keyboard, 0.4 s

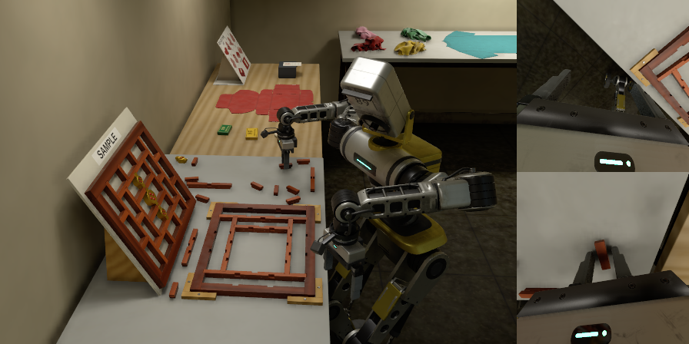R 89 1008 1922, 0 100 0, -15 0 99, 32. L 184 849 1012, 0 100 0, -42 0 91, 110. Base. Camera 1028, -1 48 88, 100 2 0

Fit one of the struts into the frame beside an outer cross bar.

R> f1 x32
